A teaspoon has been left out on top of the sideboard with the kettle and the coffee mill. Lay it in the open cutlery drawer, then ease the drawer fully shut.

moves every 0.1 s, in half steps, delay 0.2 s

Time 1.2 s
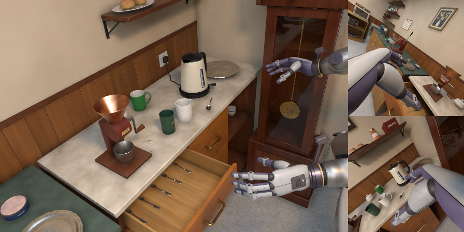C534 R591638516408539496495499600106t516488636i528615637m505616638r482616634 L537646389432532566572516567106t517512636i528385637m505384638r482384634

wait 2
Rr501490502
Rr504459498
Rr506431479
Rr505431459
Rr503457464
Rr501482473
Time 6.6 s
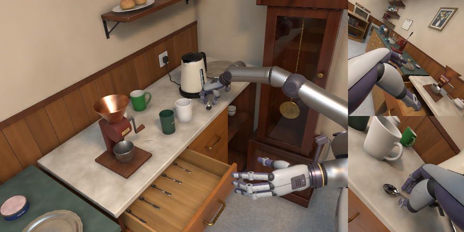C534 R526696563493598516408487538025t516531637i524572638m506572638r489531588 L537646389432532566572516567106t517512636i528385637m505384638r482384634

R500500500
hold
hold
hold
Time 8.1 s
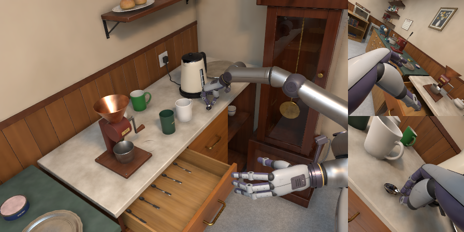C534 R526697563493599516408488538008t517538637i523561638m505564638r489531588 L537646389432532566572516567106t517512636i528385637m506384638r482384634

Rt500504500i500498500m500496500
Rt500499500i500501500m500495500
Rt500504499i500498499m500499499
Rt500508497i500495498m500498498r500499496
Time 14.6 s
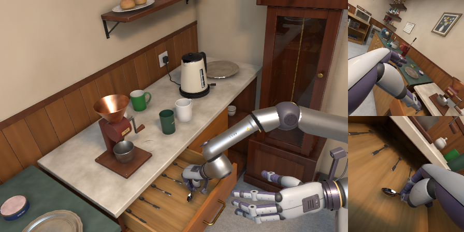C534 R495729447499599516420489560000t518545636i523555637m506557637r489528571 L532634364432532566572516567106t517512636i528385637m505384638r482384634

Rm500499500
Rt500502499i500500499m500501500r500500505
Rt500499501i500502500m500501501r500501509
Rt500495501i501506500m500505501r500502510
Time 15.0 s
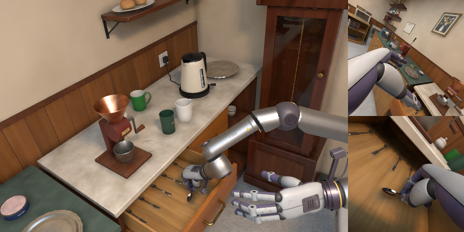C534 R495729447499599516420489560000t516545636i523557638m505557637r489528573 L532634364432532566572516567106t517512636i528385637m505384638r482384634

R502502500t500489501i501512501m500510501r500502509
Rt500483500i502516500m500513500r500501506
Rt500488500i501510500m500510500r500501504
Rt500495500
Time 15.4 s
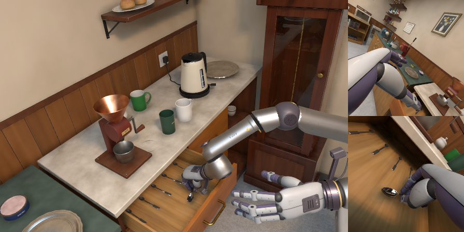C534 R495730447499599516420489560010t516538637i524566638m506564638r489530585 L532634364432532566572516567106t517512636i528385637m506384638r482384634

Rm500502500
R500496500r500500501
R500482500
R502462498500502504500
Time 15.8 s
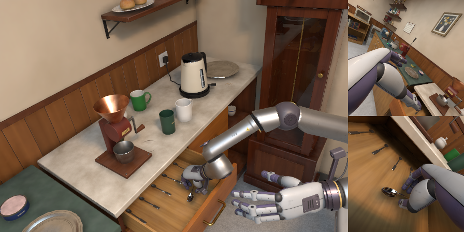C534 R495730447499599516420489560026t516530637i524573638m506572638r489531587 L532634364432532566572516567106t517512636i528385637m505384638r482384634

R506438495505506508500
R507422493508510513500
R509414493510516517500
R515412490512518519500
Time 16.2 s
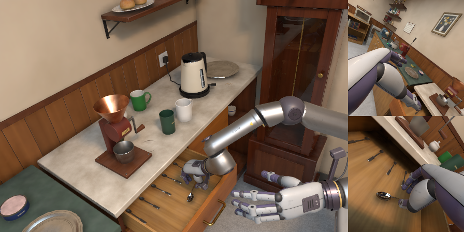C534 R495719446495598518423484562026t516530637i524573638m505572638r489531588 L532634364432531566572516567106t517512636i528385637m505384638r482384634

R532420480514518521500
R547434475518518520500
R557458469520512516500
R557480469517506510500
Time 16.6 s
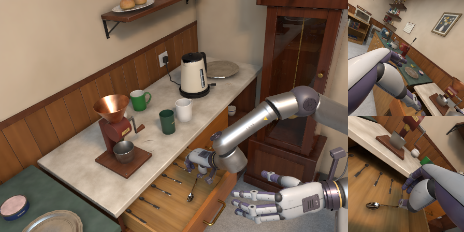C534 R500701444483594529435467569026t516530637i524573638m506572638r489531588 L532634364432531566572516567106t517512636i528385637m506384638r482384634

R534494482
R511500493504502500500
hold
hold
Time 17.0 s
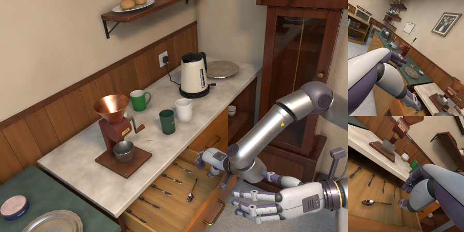C534 R509696440477589539441456567026t516530637i524573638m505572638r489531588 L532634364432532566572516567106t517512636i528385637m505384638r482384634

hold
hold
R533504486508496501500t500505500i500495500m500495500
R565506471519492506500
R586506456525488509500t500505500i500495500
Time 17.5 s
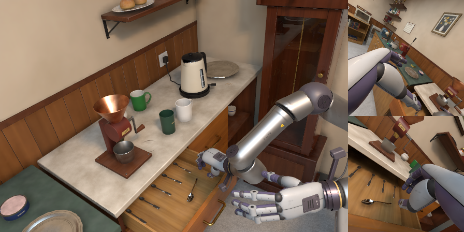C534 R509696439478589539441456567026t516530637i524573638m505572638r489531588 L532634364432532566572516567106t517512636i528385637m506384638r482384634

R593510453527484509500t500505500i500495500m500495500
R594512455527478511500t500504500i500495500m500495500
R582522463523476511500t500504500i500495500m500495500
R560548477518476514500t500505500i500495500m500495500
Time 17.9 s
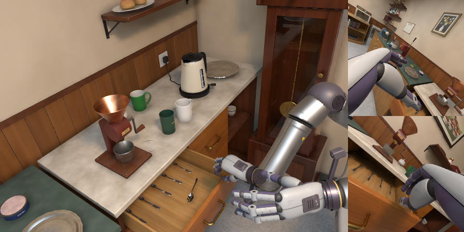C534 R526697432468580551438442553014t517536637i524567638m505567638r489531588 L532634364432531566572516567106t517512636i528385637m505384638r482384634

R539572492512478519500i500495500m500495500
R511590507502486522500t500505500i500495500m500495500
R486594518495494523500t500505500i500495500m500496500
R480582520490500519500t500503500i500498500m500499500
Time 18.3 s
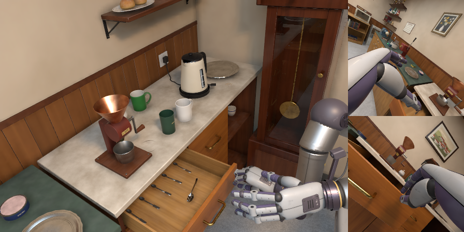C534 R539706426449568553438428532002t517541637i523561638m505560638r489531588 L532634364432532566572516567106t517512636i528385637m505384638r482384634

R484560516490502515500t501510497i500495498m500495498r500499498
R483538514493502511500t502523490i499487494m500489494r500499495
R481518514t503527488i499485494m500487493r500498495
R478508517500500502500t502517493i499489496m500492496r500499495
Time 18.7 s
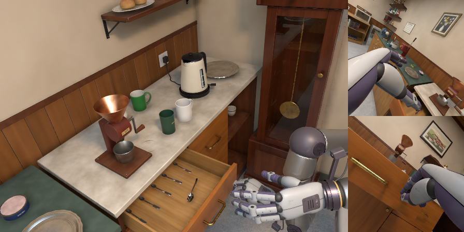C534 R535723429439563548448422536000t517545637i523557638m505556637r489531588 L532634364431532566572516567106t517512636i528385637m506384638r482384634

R476502519t501508497i499494498m500498499r500499495
R476500519t500500499i500498499m500502501r500499495
R472500523500500502500r500499495
R459502533r500499495
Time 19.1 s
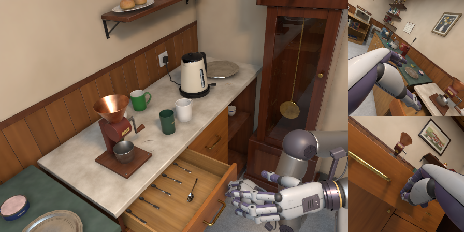C534 R531726433437561548451421537000t517547636i523557638m505553636r489529581 L532634364432532566572516567106t517512636i528385637m506384638r482384634

R446502542502500502500t500503499i500501500r500500497
R437502549t500503499r500501500
R433502552502500502500r500501502
R430500554502500504500
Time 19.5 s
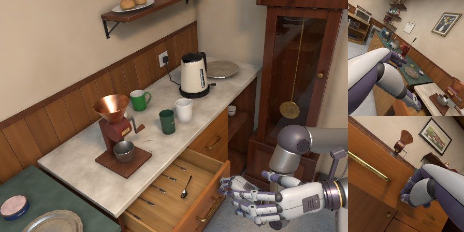C534 R522726439436560548452420536000t516544636i523555637m505554637r489528576 L533634364432531566572516567106t517512636i528385637m506384638r482384634

R432500554502498504500m500499500
R432502554502498504500i500502501r500500501
R432502554t500503499
R431500552502500502500
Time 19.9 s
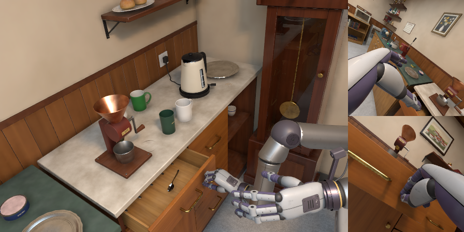C534 R507726450435558549453419535000t516544636i523555637m506554637r489529577 L533634364432531566572516567106t517512636i528385637m505384638r482384634

R433500552502500504500
R441500547
R448500540
R459500531502500502500t500503499
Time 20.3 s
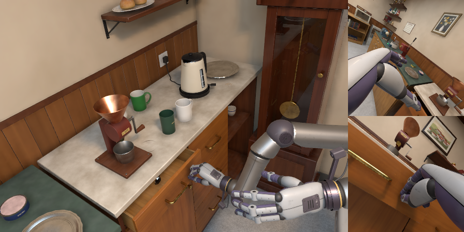C534 R493726462434556550454417533000t516543636i523555637m506554637r489529578 L533634364431532566572516567106t517512636i528385637m506384638r482384634

R467500526
R476500519500500502500
R485500512
R492500505i500502501
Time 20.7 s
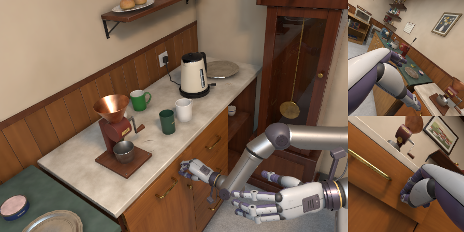C534 R483726469434555550455417533000t516544636i523555637m505554637r489529578 L532634364431532566572516567106t517512636i528385637m506384638r482384634

Rt500502499
hold
Ri500503501
hold
R498500502500500502500t500503499
R496502502
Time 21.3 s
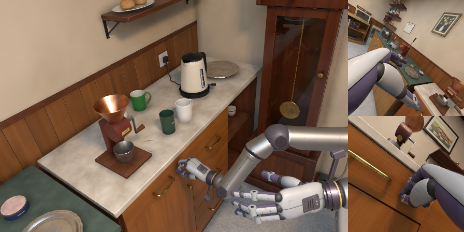C534 R481726470433555550456417533000t516543636i523555637m506554637r489529578 L532634364432532566572516567106t517512636i528385637m506384638r482384634

R494502503
R494500503
R496500502
R496500502
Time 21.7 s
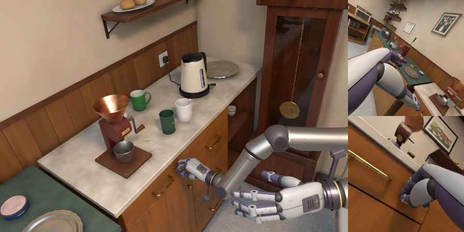C534 R481727471433554550457416533000t516543636i523555637m506554637r489529578 L532634364432531566572516567106t517512636i528385637m506384638r482384634

hold
hold
R496500502
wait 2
R496502502
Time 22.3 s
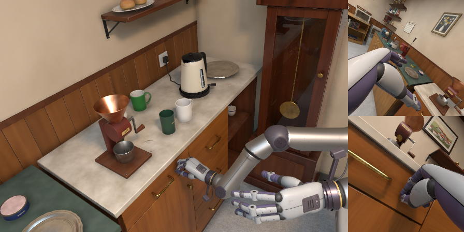C534 R480726471433554550457416533000t515543636i523554637m505554637r489529578 L533634364432531566572516567106t517512636i528385637m506384638r482384634

hold
R496502502
R500500500t500503499
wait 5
R520492484t500500499i501506501m500503500r500500501
R545482467t500488501i501517503m500514502r500501505
R563476451t499476501i502522502m500523502r500502509
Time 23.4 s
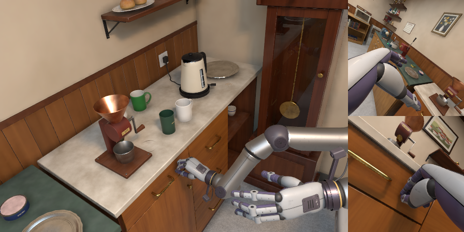C534 R480726471433555550456416533000t515543636i523554637m506554637r489529578 L532634364432531566572516567106t517512636i528385637m506384638r482384634

R572474446t500474500i502522500m500525500r500502509
R565476450t500483500i502517499m500519499
R547484467500500500500m500510499
R524492481t501498500i500504499
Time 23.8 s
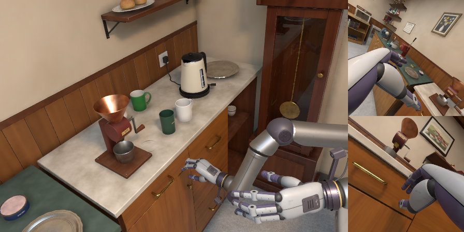C534 R493721462433554550457416533035t515524637i525577640m505575639r489530586 L532634364432531566572516567106t517512636i528385637m505384638r482384634

R509498493t501500500
Rt501501500
Ri500499500
hold
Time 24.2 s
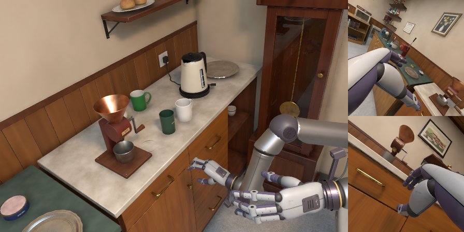C534 R499719457432554550457416533052t516517636i526586638m506585638r489531588 L532634364432532566572516567106t517512636i528385637m505384638r482384634

Rt500501500
hold
hold
hold
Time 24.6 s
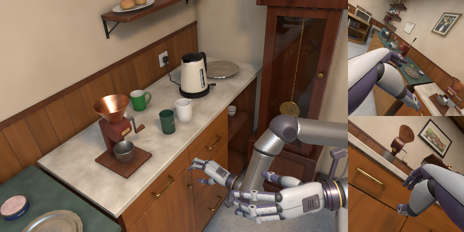C534 R499719457433554550457416533051t516517636i526585638m505585638r489531588 L532634364432531566572516567106t517512636i528385637m506384638r482384634

hold
hold
hold
hold
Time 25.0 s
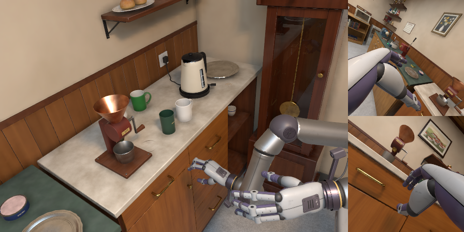C534 R499719457433554550457416533051t516518636i526585638m505585638r489531588 L532634364432532566572516567106t517512636i528385637m506384638r482384634

done
